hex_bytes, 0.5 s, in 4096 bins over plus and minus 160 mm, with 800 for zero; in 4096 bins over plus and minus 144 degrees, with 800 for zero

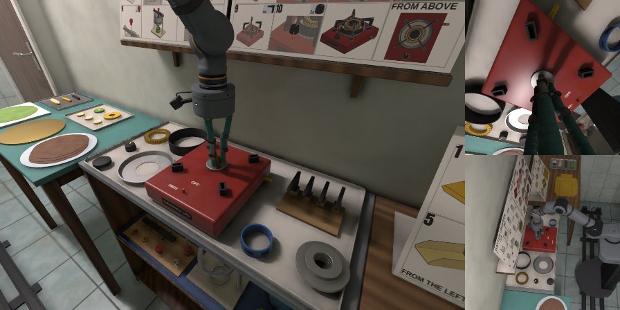R -44 340 491, 0 100 -1, 68 0 -73, 21. Base. Camera 434, 0 56 83, 100 0 0

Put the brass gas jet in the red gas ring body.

8068038028047FFB92FEF800800800
